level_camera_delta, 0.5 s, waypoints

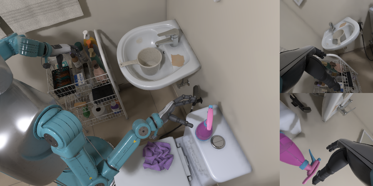R 128 869 366, 99 0 -17, 17 0 99, 96, tips 15 -12 123, 21 106 124, 4 106 125. L -425 828 638, 0 100 0, -68 0 -73, 96, tips 15 12 123, 21 -106 124, 4 -106 125. Camera 1396, -9 88 47, 99 10 0

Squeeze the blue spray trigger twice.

R500538500t500500500 L499538499
